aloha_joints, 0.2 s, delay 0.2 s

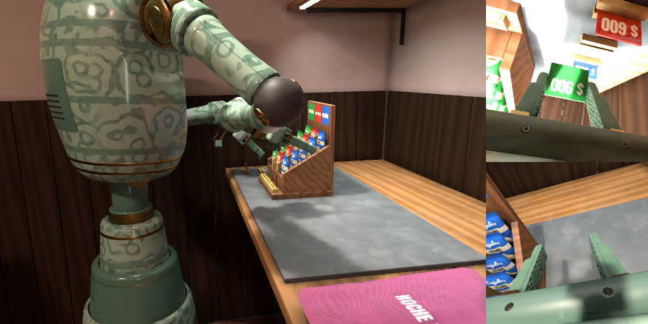R joints 17 59 -64 137 14 -121 141, 367 -328 987, 77 -45 -44, -51 -86 0, 57. L joints 27 17 -47 95 33 -66 -143, 517 35 903, 60 -36 -71, 52 86 0, 49. Torso joints 421. Base. Camera -403 -1008 1179, 61 76 -22, 77 -63 -2
[0.473, 0.291, -0.813, 1.659, 0.577, -1.147, -2.504, 0.45, 0.290, 1.038, -1.117, 2.389, 0.236, -2.111, 2.466, 0.52, 0.421, 0.000, 0.000, 0.000]

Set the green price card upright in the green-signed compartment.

[0.371, 0.119, -0.891, 1.753, 0.448, -1.415, -2.317, 0.42, 0.290, 1.038, -1.117, 2.390, 0.237, -2.112, 2.466, 0.52, 0.421, 0.000, 0.000, 0.000]
